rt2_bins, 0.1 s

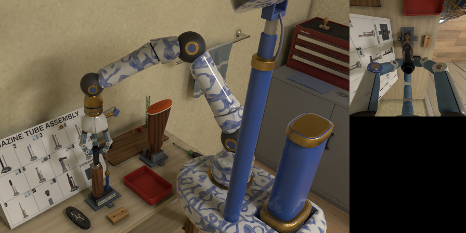R 415 321 253, -1 1 -100, -86 52 1, 26, tips 0 -21 146, 19 11 145, -18 10 146. Base. Camera -488 926 1095, 56 -62 -54, -71 -70 7

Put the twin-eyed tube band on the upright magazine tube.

0 128 128 126 128 128 128 234 128 128 128 128 128 128 128 128 128 128 128 128
